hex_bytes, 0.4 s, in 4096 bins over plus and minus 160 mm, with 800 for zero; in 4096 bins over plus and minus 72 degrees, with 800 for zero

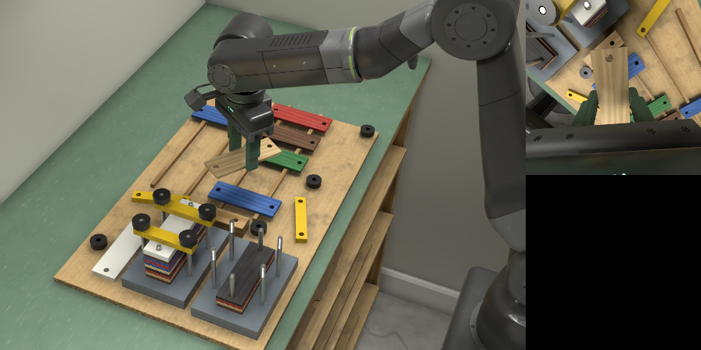R -10 863 1022, 0 100 1, -54 0 84, 44. Base. Camera 1008, 2 66 75, 100 -3 0

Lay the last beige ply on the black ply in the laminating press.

B0532F78080780A5D2B3D800800800
